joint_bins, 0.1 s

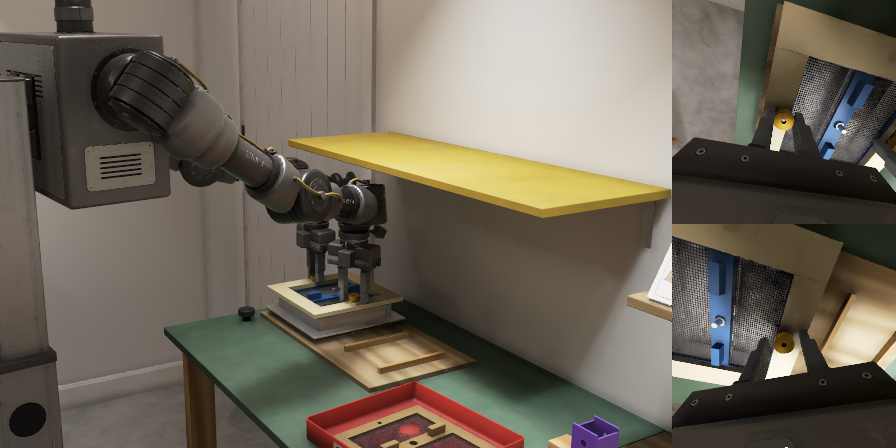R joints 51 -9 -20 32 -57 -78 -127, 617 -57 854, 0 -1 -100, 38 -92 0, 41. L joints 54 -3 -19 29 -60 -74 -112, 636 118 854, 0 0 -100, -9 -100 0, 25. Torso joints 860. Base. Camera -462 -1445 1456, 58 78 -24, 80 -60 0

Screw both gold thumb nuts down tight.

128 128 128 128 128 128 128 3 128 128 128 128 128 128 128 2 128 128 128 128
